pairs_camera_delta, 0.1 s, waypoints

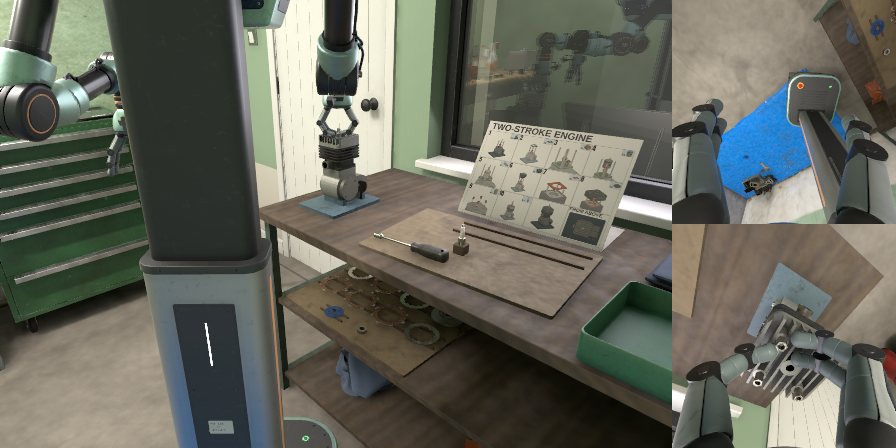R 7 -271 1393, 2 92 40, -97 -8 23, 13, tips 0 -15 129, 12 15 131, -12 14 131. L -476 -137 1106, 3 92 39, 100 -2 -3, 126, tips 0 75 145, 12 -74 147, -12 -74 147. Base. Camera 540, -2 -92 -40

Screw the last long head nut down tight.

R: position x=-3 y=+1 z=+0 rotation rx=-1.2 ry=-38.8 rz=-17.0 grip=+1 thumb thumb_x=+0 thumb_y=-1 thumb_z=+0 index index_x=+0 index_y=+0 index_z=+0 middle middle_x=+0 middle_y=+0 middle_z=-1 | L: position x=+0 y=+1 z=+0 rotation rx=+0.5 ry=-0.1 rz=-0.3 | base forward=+0 left=+0 turn_left=+0.0
